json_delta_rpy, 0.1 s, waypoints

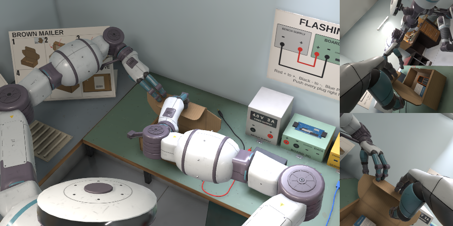R 756 189 187, 61 12 -78, 77 15 62, 54, tips 21 22 153, 29 96 155, 7 96 152. L 807 325 189, 18 -54 -82, 46 79 -41, 69, tips 22 -14 153, 30 -103 154, 6 -103 155. Base. Camera -203 -472 1306, 59 43 -69, 56 -83 -4

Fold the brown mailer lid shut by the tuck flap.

{"right": {"position": {"x": 2.8, "y": -4.2, "z": 15.0}, "rotation": {"roll": -4.2, "pitch": 8.0, "yaw": 4.2}, "grip": 0.57, "thumb": {"thumb_x": 0.0, "thumb_y": -8.0, "thumb_z": 0.0}, "index": {"index_x": 0.0, "index_y": 8.0, "index_z": 0.0}, "middle": {"middle_x": -1.0, "middle_y": 7.0, "middle_z": 3.0}}, "left": {"position": {"x": 0.8, "y": 0.5, "z": -2.4}, "rotation": {"roll": 0.2, "pitch": 0.0, "yaw": 0.1}, "grip": 0.57, "thumb": {"thumb_x": 0.2, "thumb_y": 0.3, "thumb_z": 0.0}, "index": {"index_x": 0.0, "index_y": 0.4, "index_z": 0.1}, "middle": {"middle_x": 0.0, "middle_y": 0.3, "middle_z": 0.0}}, "base": {"forward": 0.2, "left": -0.2, "turn_left": 0.0}}
